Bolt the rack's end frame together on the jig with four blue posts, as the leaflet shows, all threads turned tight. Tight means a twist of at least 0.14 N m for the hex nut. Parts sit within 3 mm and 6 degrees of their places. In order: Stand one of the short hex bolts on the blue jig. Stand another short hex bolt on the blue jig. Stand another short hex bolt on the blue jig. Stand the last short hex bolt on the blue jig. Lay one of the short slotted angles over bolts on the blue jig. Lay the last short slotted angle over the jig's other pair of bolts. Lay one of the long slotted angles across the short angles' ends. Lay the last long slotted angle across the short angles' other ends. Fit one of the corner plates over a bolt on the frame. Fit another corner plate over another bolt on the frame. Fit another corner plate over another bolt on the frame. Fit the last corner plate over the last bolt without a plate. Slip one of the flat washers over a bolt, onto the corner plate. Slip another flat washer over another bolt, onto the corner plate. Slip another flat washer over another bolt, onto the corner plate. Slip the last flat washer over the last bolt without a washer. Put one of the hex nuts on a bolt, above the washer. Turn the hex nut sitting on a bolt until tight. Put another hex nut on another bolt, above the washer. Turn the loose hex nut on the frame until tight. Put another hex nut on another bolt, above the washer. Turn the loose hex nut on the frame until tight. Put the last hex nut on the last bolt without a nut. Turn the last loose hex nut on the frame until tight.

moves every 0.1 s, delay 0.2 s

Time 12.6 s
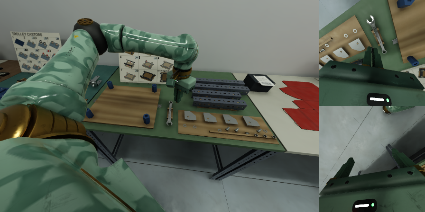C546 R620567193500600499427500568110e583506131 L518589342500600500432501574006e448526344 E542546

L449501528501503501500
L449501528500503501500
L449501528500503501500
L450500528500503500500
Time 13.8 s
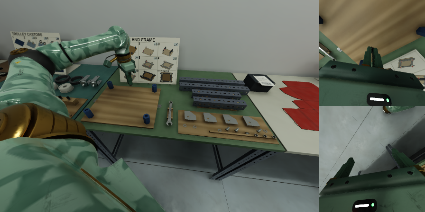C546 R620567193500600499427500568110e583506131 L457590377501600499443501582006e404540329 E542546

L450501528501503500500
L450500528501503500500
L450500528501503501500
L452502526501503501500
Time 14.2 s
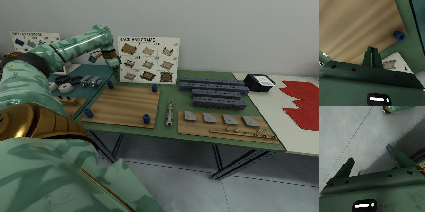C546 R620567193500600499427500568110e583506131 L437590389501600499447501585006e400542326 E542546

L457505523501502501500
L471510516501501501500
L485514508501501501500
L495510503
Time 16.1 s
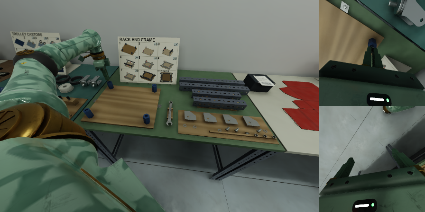C546 R620567193500600499427500568110e583506131 L417597402501600500486501599006e405542330 E542546

L501509500501507500500
L500508500
L500506499
L500504500
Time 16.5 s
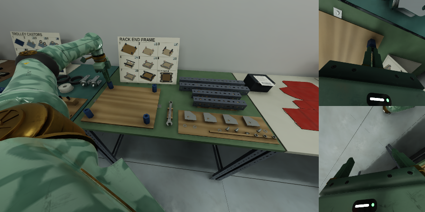C546 R620567193500600499427500568110e583506131 L417601402500600500501500600006e405542330 E542546

hold
hold
hold
L500500500
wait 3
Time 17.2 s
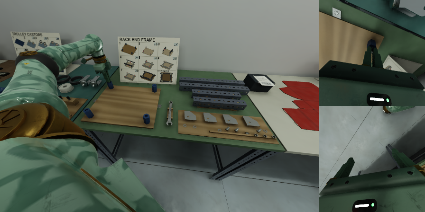C546 R620567193500600499427500568110e583506131 L417602402501600500501500600006e405543330 E542546

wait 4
L500500500500500500513
hold
hold
hold
L500497499
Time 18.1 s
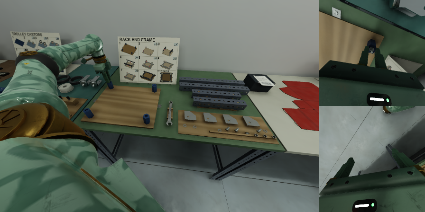C546 R620567193500600499427500568110e583506131 L417602402501600500500500600019e405543330 E542546

L501489499
L506480497
L518474491
L531474485
L542483479
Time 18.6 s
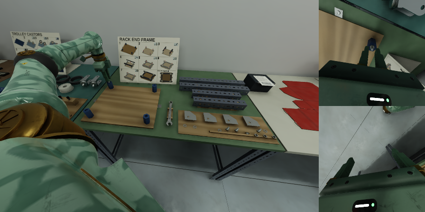C546 R620567193500600499427500568110e583506131 L418598402501600500500500600019e404542330 E542546

L549493475499500500500
L551498474
L551499474
L552500473
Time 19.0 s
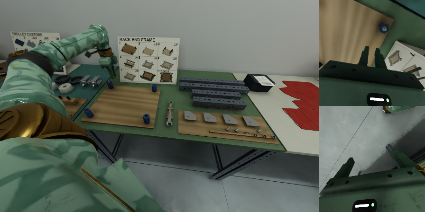C546 R620567193500600499427501568110e583506131 L434590394500600501500499600019e402542328 E542546

L553500473
L553500474
L552500473
L552500473e522493515
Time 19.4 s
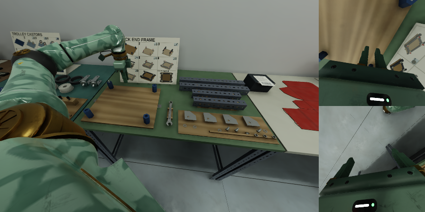C546 R620567193500600499427501568110e583506131 L455590383500600500500500600019e405541330 E542546

L552500473e525491515
L552499474
L552500473
L552500474
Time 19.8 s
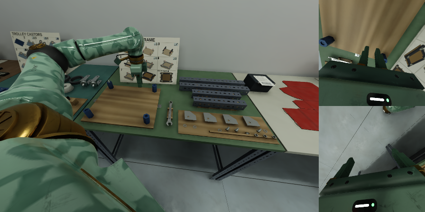C546 R620567193500600499427501568110e583506131 L477590372500600500500500600019e413539336 E542546

L551500474
L551499474
L551499474
L552499474
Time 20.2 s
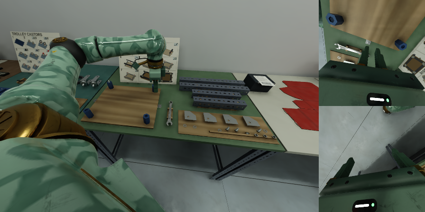C546 R620567193500600499427501568110e583506131 L498590360500600500500500600019e428536342 E542546

L552500474
L551500474
L551499473e551491498
L551499474
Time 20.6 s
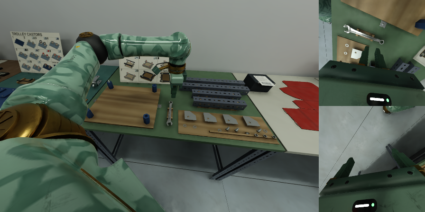C546 R620567193500600499427501568110e583506131 L520590350500600500500500600019e447534345 E542546

L551499474
L551500474
L551499474
L551499474
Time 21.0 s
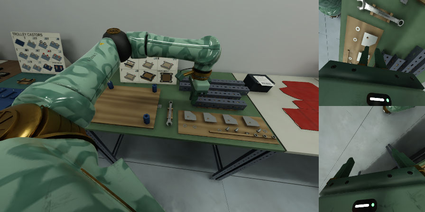C546 R620567193500600499427501568110e583506131 L541591339499600500500500600019e469531344 E542546

L551499474
L551500475
L549502476
L542511479
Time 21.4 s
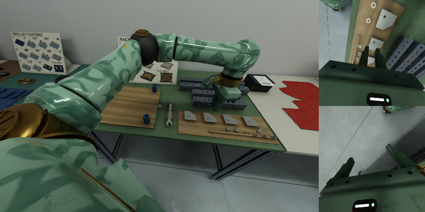C546 R620567193500600499427501568110e583506131 L562590327499600499500501600019e490531335 E542546

L532521484
L517529492
L506532498
L500529502500500500500
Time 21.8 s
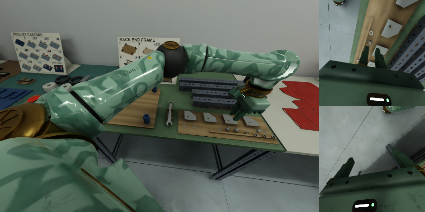C546 R620567193500600499427501568110e583506132 L580595318499600499500501600019e508536323 E542546

L499521501
L499511500
hold
hold
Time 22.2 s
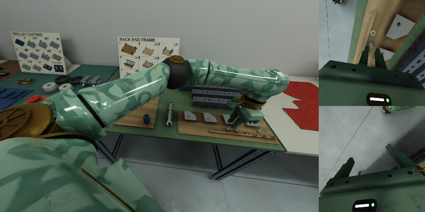C546 R620567193500600499427500568110e583506131 L582607317499600499500501600019e510543321 E542546

hold
hold
L499507500
L498515500
L498516500
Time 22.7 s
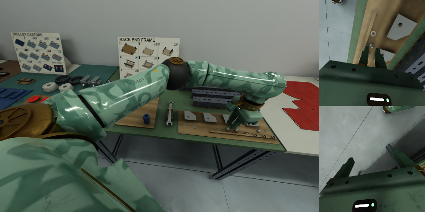C546 R620567193500600499427500568110e583506131 L581608317499600499500501600019e509544321 E542546

L499512500
L500506500
hold
hold
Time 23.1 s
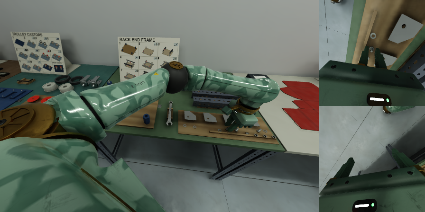C546 R620567193500600499427500568110e583506131 L581613317499600499500501600019e509547321 E542546

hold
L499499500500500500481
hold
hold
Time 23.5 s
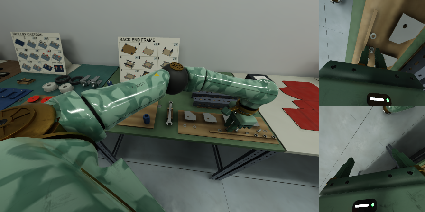C546 R620567193500600499427500568110e583506131 L581614317499600499500501600017e510547321 E542546

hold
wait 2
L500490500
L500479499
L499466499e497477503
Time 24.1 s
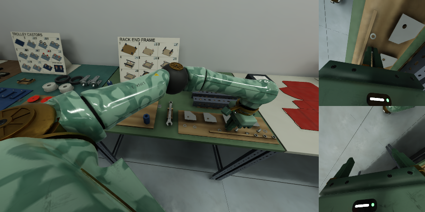C546 R620567193500600499427500568110e583506131 L581614318499600499500501600006e509547321 E542546

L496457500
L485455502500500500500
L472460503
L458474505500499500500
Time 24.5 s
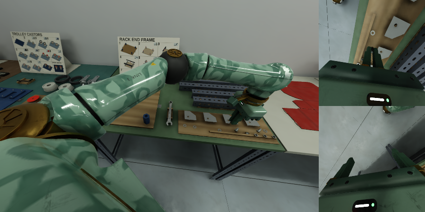C546 R620567193500600499427500568110e583506131 L580599318500600499500501600007e508539322 E542546

L450488505
L446497506499499501500
L445500506499498501500
L445501506
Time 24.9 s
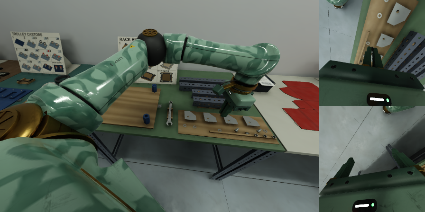C546 R620567193500600499427500568110e583506131 L563590320501600500499500600006e493530333 E542546

L445500506500499501500
L445500506500499501500
L445500506
L445501506499499501500
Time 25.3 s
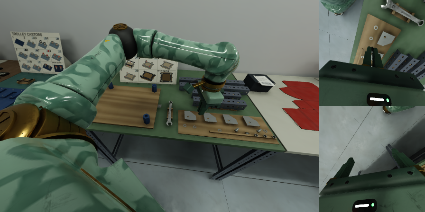C546 R620567193500600499427500568110e583506131 L540590323501600500497500600006e472528342 E542546

L445501506500498501500
L445501506500498501500
L445500506
L445500506500499501500
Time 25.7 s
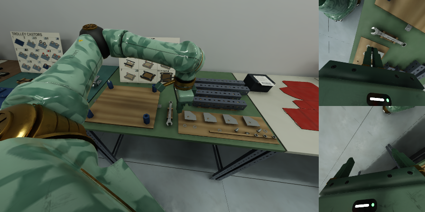C546 R620567193500600499427500568110e583506131 L518590325501600500495500600006e450529345 E542546

L446501506500499501500
L448503505500499501500
L454506505500499501500
L470510503500499501500
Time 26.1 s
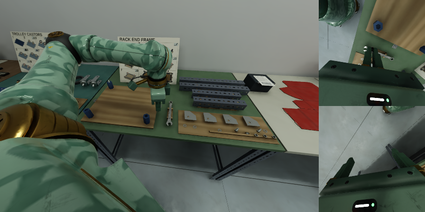C546 R620567193500600499427500568110e583506131 L496590328501600500494500600006e426533341 E542546

L485513502
L495510501
hold
hold
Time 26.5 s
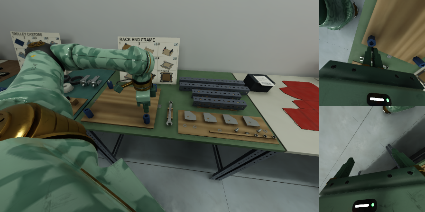C546 R620567193500600499427500568110e583506131 L485594330501600500493500600006e412538335 E542546

hold
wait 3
L500501499500506500500
L499502499500512500500
L499503499500516500500
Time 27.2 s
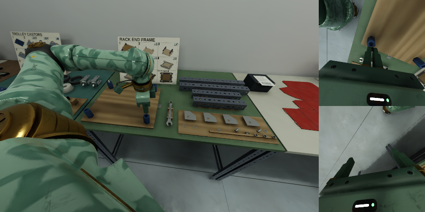C546 R620567193500600499427500568110e583506131 L485595330501600500494500600006e412538335 E542546

L499503499500517500500
L499503499500517500500
L498504498500517500500
L498506498500517500500
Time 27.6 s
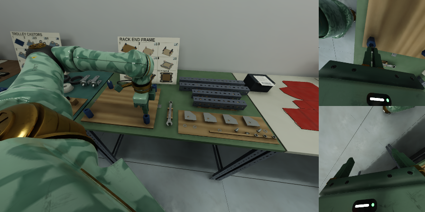C546 R620567193500600499427500568110e583506131 L485596329501600500517500599006e412539335 E542546

L499506499500517500500
L499507499500512500500
L499508500501507500500
L499508500
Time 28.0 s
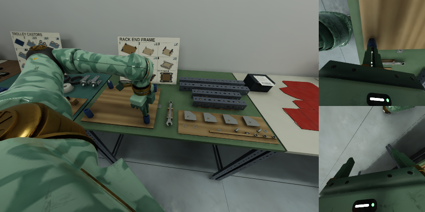C546 R620567193500600499427500568110e583506131 L484599329501600499540500592006e411540335 E542546

L500507500
hold
hold
hold
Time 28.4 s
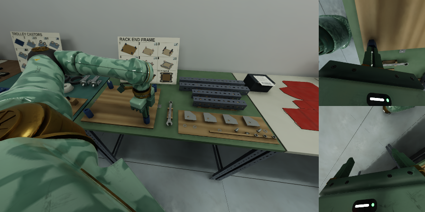C546 R620567193500600499427500568110e583506131 L484602329501600500543500590006e411541335 E542546

L500501499500500500510
hold
hold
hold
L499496500
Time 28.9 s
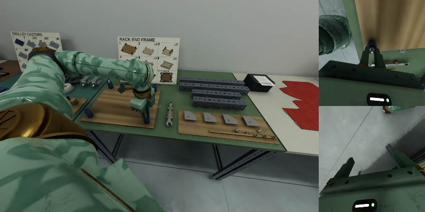C546 R620567193500600499427500568110e583506131 L484602329500600500543500590016e411541335 E542546

L499489500
L500482500
L500476500
L500476500
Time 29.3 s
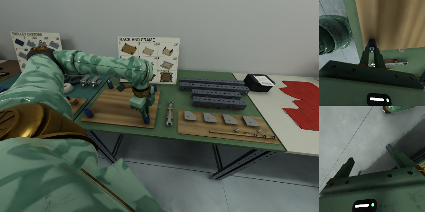C546 R620567193500600499427500568110e583506131 L484599329501600500543500590016e411541335 E542546

L500481500
L500488500
hold
hold
